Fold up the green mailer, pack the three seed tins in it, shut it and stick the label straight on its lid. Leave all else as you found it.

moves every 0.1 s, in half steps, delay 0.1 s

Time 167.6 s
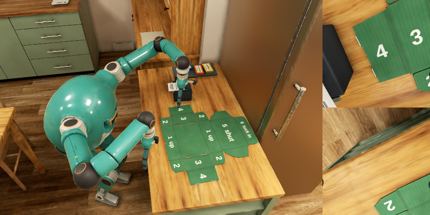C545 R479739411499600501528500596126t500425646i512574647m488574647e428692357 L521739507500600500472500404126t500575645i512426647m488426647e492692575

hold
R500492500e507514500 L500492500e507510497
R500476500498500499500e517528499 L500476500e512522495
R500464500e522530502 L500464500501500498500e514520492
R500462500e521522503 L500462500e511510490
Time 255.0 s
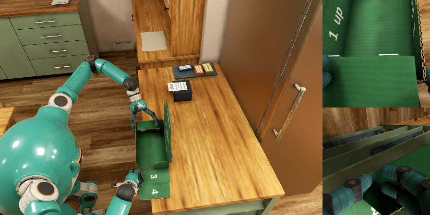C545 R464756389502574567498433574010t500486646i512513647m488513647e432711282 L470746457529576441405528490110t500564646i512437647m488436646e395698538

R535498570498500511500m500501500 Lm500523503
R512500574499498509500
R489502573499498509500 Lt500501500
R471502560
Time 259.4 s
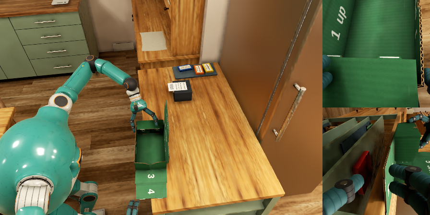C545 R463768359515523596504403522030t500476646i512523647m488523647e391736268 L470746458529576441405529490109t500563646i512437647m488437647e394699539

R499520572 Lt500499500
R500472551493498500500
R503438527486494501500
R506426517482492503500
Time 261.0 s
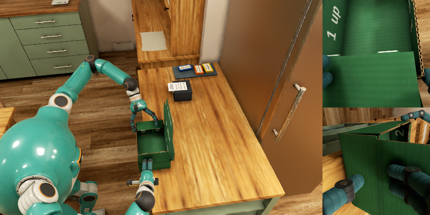C545 R479742395500548588494412548029t500476646i512522646m488523647e434724285 L471746458529576441405529490109t500564645i512437647m488438647e394699539

R519508542475502487500
R510516538462504489500i500505502
R504520533451508492500i500506502 Lt500500501
R501524522446510496500
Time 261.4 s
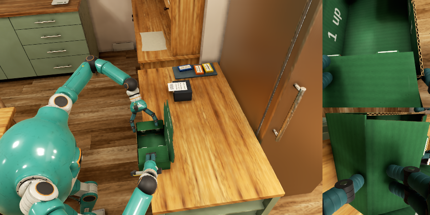C545 R483743403505562578488423562029t500476646i512521646m488523647e444719293 L471746457529576441405529491109t500564645i512437647m488437647e395699539

R498528515444510497500
R497532512443508499500i500502501 Lt500500499
R498530511443510499500i500500501
R497528512443510499500e544462598
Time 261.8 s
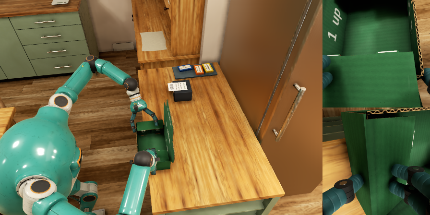C545 R482749406511588547490454588032t500476646i512526647m488523647e454710308 L471746458529576441405529491110t500564646i512437647m488437647e395699539

R498524511449508500500i500498500e534466592
R499516506469504500500i500497500m500499500
Ri500497500 Lm500517503
R499510497i500496499m500499500
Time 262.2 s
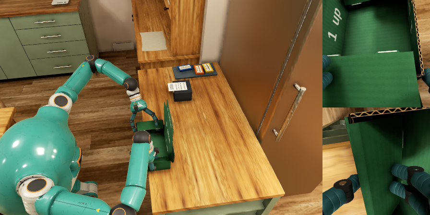C545 R482752407514598515494486599033t500474646i512526647m488524647e461703325 L471746458529576441405529491110t500564645i512437647m488438647e395699539

Rt500502499
Ri500496499m500499500
Rt500502499m500499500
R504510498497498501500t500506498i500494498m500496499
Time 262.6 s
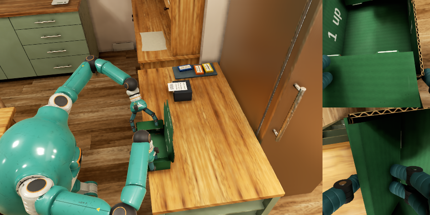C545 R482752407514598514495486599032t500475646i512525647m488523647e461703325 L471746458529576441405529491110t500564645i512437647m488437647e394699539

R520520498490492501500t500515496i500488497m500489497
R533528496481488500500t500522491i500482494m500483494
R526530499474492501500t500522491i500483494m500483494
R511528504473498498500t500520492i500486495m500486495
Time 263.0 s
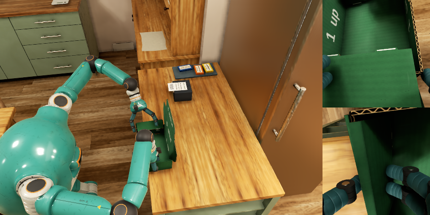C545 R485755406514599508490494599018t500482643i512517645m488517645e462703328 L470746458529576441405529490110t500564645i512437647m488437647e394699539

R505530503475502499500
R504534500477504500500
hold
Lm500518502
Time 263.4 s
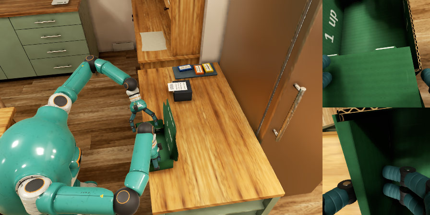C545 R486755407516598491490511599017t500480644i512515643m488515643e464701338 L470746458529576441405529490110t500564645i512437647m488437647e395699538

R506534494
hold
R507534492502500504500
R505534491507498504500
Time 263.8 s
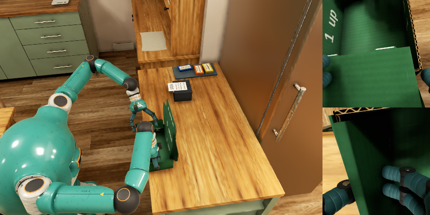C545 R486755407517598490490512599017t500480644i512514643m488514643e464701339 L470746458529576441405529490110t500564645i512437647m488437647e395699539

R506532490509498505500
R505532491510498506500
R505530491511498504500
R505530491511498504500
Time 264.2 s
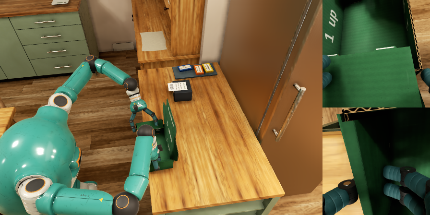C545 R486755406515599499488502599016t500482643i512515644m488515643e463703334 L470746458529576441405529490110t500564645i512437647m488437646e395699539

R505528491511498504500
R504528493513498505500
R504528493513498505500
R504526493511498504500
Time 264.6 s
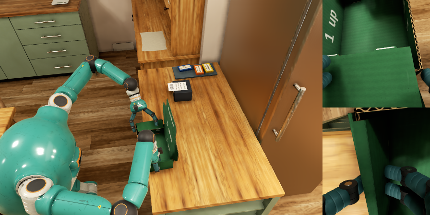C545 R486755406514599510487492599016t500484642i512516644m488516644e462704328 L470746458529576441405529490110t500564645i512437647m488437646e395699539

R504526493511498504500
R503526495513498505500
R503524495513498505500
R503524495514498504500
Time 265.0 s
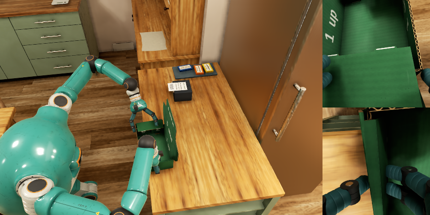C545 R486755405512597520486482597015t500486642i512518645m488517645e461706322 L470746458529576441405529490110t500564645i512437647m488437646e395699539

R503524495514498504500
R503522495511498504500
R503522495511498504500
R502522497514498504500
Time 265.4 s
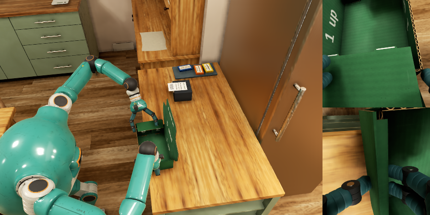C545 R487755405511595529485473595014t500488641i512519646m488519646e459709317 L470746458529576441405529490110t500564645i512437647m488437646e395699539

R503520495514498504500t500513495i500482493m500482493e489512475
R502520497511498504500
hold
Rt500511497m500481493
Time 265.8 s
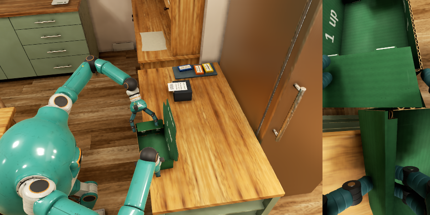C545 R487756404510592538484464592014t500489640i512520646m488520646e457710312 L470746458529576441405529490110t500564645i512437647m488437646e394699539

hold
Lm500517503
R502516501497498501500t500507497i500486495m500486495
R499512513484494500500t500502499i500496499m500496499
R497508524470492499500t500499500i500501500m500501500
R497510524464496497500t500499500i500502500m500503500
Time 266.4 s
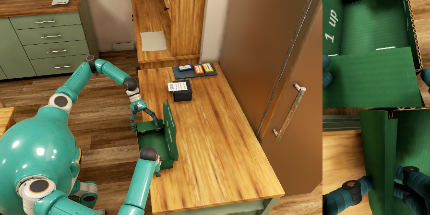C545 R487755405510594534482468593015t500488640i512520646m488520646e458709314 L470746458529576441405529490110t500564645i512437647m488437646e394699539

R497514521464502497500t500499500i500504500m500505500
R497518517465504496500m500503500
R499522513465504496500t500504499
R500520512464504495500t500506498
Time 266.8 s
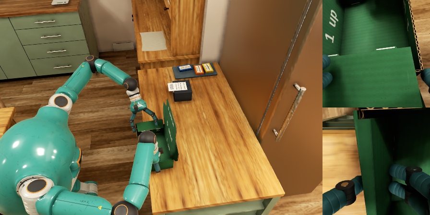C545 R486756407513599508482495598027t500480642i512524646m488523646e463704329 L471746458529576442405529490110t500564645i512437647m488437647e394699539

R498518511468504495500t500508498
R498514508480502498500t500497503i500498500m500499500
R499512506t500500502i500496499m500497499
Rt500504500i500495499m500495499
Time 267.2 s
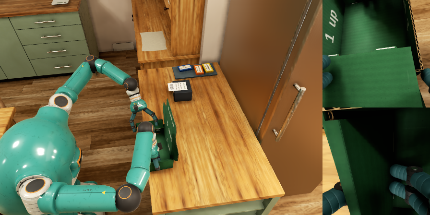C545 R486758407517597485485517597029t500478643i512524646m488523646e464702342 L471746458529576441405529490110t500564645i512437647m488437647e394699539

Ri500498500
Rt500505499m500498500
Rt500512496i500495499m500494499
R500504500t500520493i500488497m500488497 Lm500516503
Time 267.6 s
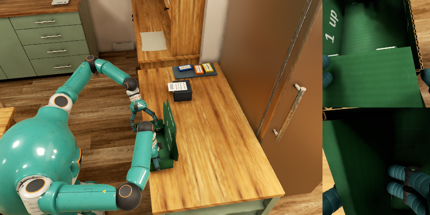C545 R486759408517597485485518597028t500476644i512522646m488520645e464702342 L471746458529576441405529490110t500564645i512437647m488437647e394699539

R500502500503500502500t500523490i500486495m500486495
R500502500510498503500t500524490i500485495m500485495
R500500500514498504500i500485495m500485495
R499500502514496504500i500487496
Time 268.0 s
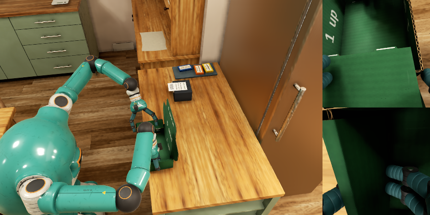C545 R486759407516598488485515598020t500480643i512518645m488517645e464703340 L471746458529576441405529490110t500564645i512437647m488437647e394699539

R498500503515496502500
R498500503517496503500i500491497m500490496
R501500503516498505500i500493497e495502474
R501500503516498505500t500520491i500491497m500489496
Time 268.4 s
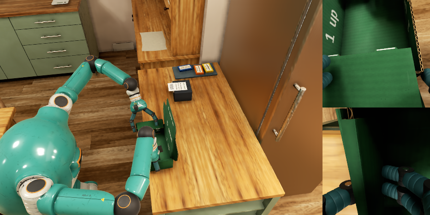C545 R486758406515599498483505598012t500484642i512514645m488513644e463704334 L471746458529576442405529490110t500564645i512437647m488437647e394699539

R500500504517496503500i500490497m500488496
R498500503515496502500
R498498503515496502500
R500500504516496505500t500518491i500492497m500489495
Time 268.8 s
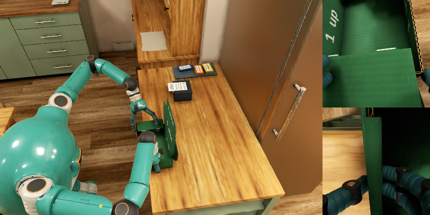C545 R487758406513599508482495598005t500488641i512511644m488510644e462705328 L471746458529576442405529490110t500564645i512437647m488437647e394699539

R501500503516496505500i500492498
R501500503517498503500
R499498502517498503500t500517492m500489495
R499500502515496502500i500491496m500488495
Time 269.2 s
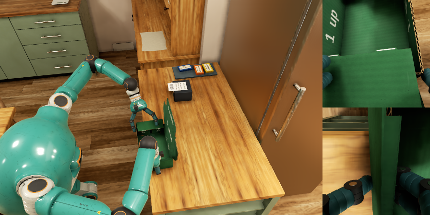C545 R487758405511598518481484597004t500489641i512510645m488510644e461707322 L471746458529576442405529490110t500564645i512437647m488437647e394699539

R500500500515496502500
R500500500515498502500
R500500500514498504500
R500500500516496505500
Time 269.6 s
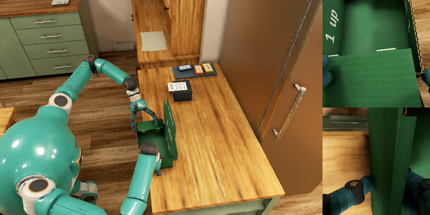C545 R487758405509596528479474594004t500491641i512511646m488511645e459709317 L471746458529576442405529490110t500564645i512437647m488437647e394699539

R500500500512498503500i500489495m500486493
hold
hold
R501500503500500500500
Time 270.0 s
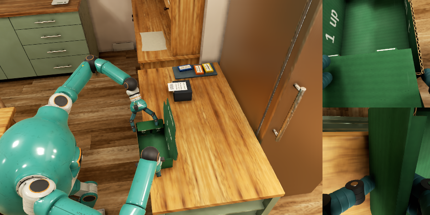C545 R487758405507593535479467592003t500491641i512512646m488511646e457711314 L471746458529576442405529490110t500564645i512437647m488437647e394699539

R501502503487500499500t500511495i500491496m500488494 Lm500515503
R501504503474502496500t500509496i500494497m500490495
R501504503468506495500t500507497i500495498m500491496 Lm500516503
R501504503465506493500t500506498i500496499m500492497 Lm500516502
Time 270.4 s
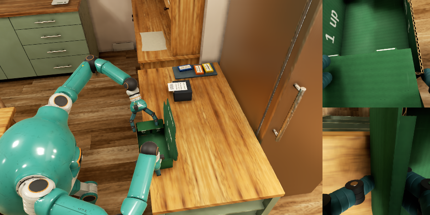C545 R487759405510597523479479596004t500491641i512512646m488512645e459709318 L471746458529576442405529490110t500564645i512437647m488437647e394699539

R501506503464506495500t500505498i500497499m500493497
R502508504464506495500t500505498
R502512504465506496500t500507498i500496499m500492497e512480565
R501512503468506495500t500507498m500493498
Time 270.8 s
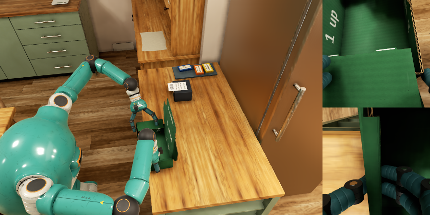C545 R486759405515599496483506598005t500490642i512512646m488511645e463705332 L471746458529576441405529490110t500564645i512437647m488437646e394699539

R502512501479504497500i500497500
Rm500494499
R502512497497500501500i500498500m500495499
hold
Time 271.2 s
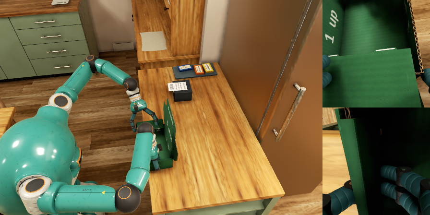C545 R486759405517597484485518597006t500489643i512512646m488511645e464702340 L471746458529576441405529490110t500564645i512437647m488436646e394699539

Rt500506498m500496499
R504506498503500502500t500502499i500499500m500498500 Lm500517503
R503502499507500504500t500499500i500501500m500501500
R503500499511498504500t500498500i500502500m500502500
